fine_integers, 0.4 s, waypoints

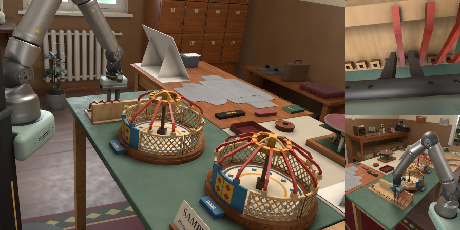R 366 -236 28, 0 0 -100, -64 77 0, 22. Base. Camera -963 -712 596, 91 14 -39, 19 -98 10
36604,-23635,2765,10686,-29519,-53,2197,0,0,0

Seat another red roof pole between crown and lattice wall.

36585,-23656,2807,10691,-29526,-55,0,7,3,1
